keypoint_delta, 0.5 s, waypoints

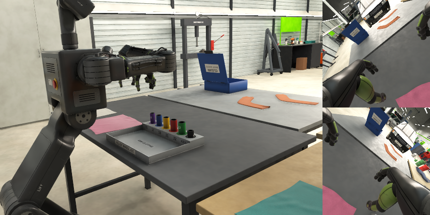R -100 247 1512, 1 100 1, 80 -1 60, 66, tips 15 6 124, 24 87 125, 6 88 126, -10 40 66, -21 39 59. L -219 247 1684, 2 100 1, -81 2 -58, 66, tips 15 -7 125, 24 -87 125, 6 -87 125, -10 -40 66, -21 -39 60. Base. Camera 439, -1 23 97, 100 5 0

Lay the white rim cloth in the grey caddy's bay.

R500500500503500502496500496t500500500i500499500m500500500r500500500l500500500 L500500500496500497503499502t500500500i500500500m501500500r500500499l500500500 B433628503
